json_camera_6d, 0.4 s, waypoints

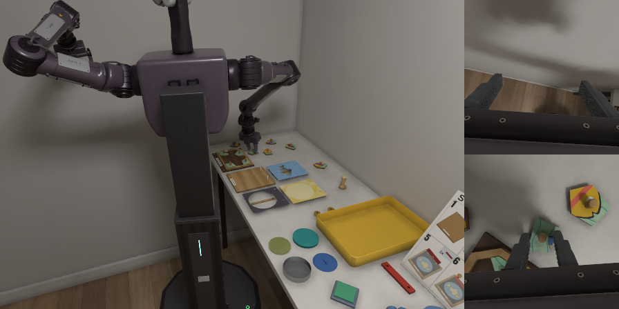R 115 -32 1740, 21 69 70, 85 22 -47, 33. L -662 -372 1330, -15 48 86, 89 -31 33, 110. Base. Camera 1668, -4 -87 -48
{"right": {"position": [0.115, -0.032, 1.740], "rotation": [0.481, -0.693, 0.537, 0.851, 0.222, -0.475], "gripper": 0.033}, "left": {"position": [-0.662, -0.372, 1.330], "rotation": [-0.423, -0.822, 0.382, 0.893, -0.308, 0.327], "gripper": 0.110}, "base": [0.000, 0.000, 0.000]}

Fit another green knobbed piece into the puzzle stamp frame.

{"right": {"position": [0.117, -0.028, 1.743], "rotation": [0.482, -0.695, 0.534, 0.851, 0.227, -0.473], "gripper": 0.033}, "left": {"position": [-0.662, -0.371, 1.329], "rotation": [-0.423, -0.822, 0.381, 0.893, -0.308, 0.327], "gripper": 0.110}, "base": [0.000, 0.000, 0.000]}
